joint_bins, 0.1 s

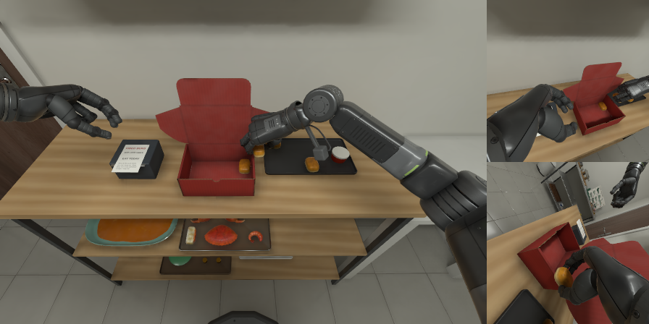R joints 66 32 -59 90 85 -62 -61, 535 -42 124, 42 12 -90, -18 98 5, 28, tips 14 24 124, 24 68 125, 6 67 125, -10 43 57, -22 41 53. L joints 47 77 -26 114 98 -60 45, 443 276 273, 0 -64 -77, -100 0 0, 26, tips 15 -26 124, 23 -67 125, 6 -67 125, -10 -40 66, -21 -39 59. Torso joints 315. Base. Head 0 46. Camera 84 1 556, 68 0 -74, 0 -100 0

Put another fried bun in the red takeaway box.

132 115 123 121 117 127 143 36 128 128 128 128 128 128 128 128 128 128 128 128 128 128 128 128 128 128 128 128 128 128 70 128 128 128 128 128 128 128 128 128 128 128 128 128 128 128 128 128 128 128 128 128
